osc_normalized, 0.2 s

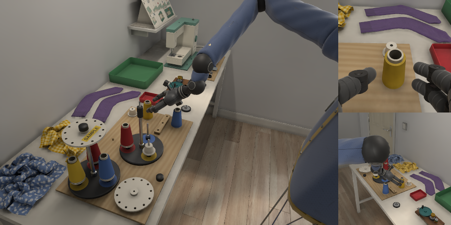R 829 -76 845, 76 15 -63, 20 -98 0, 59, tips 0 -41 177, 15 40 178, -15 40 179. Base. Camera 223 684 1503, 45 -67 -58, -81 -58 4

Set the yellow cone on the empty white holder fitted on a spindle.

[0.096, 0.023, -0.047, -0.001, 0.005, 0.000, 0.24, 0.000, 0.017, 0.000, 0.000, -0.016, 0.000, 0.000, -0.016, 0.000, 0.000, 0.000, 0.000]
